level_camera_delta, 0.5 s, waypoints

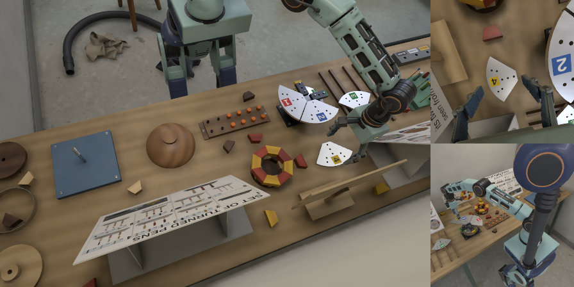R 485 779 400, 0 100 0, -34 0 94, 100. Base. Camera 1662, 7 89 45, 100 -8 0

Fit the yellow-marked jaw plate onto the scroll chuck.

R501545500500499501500
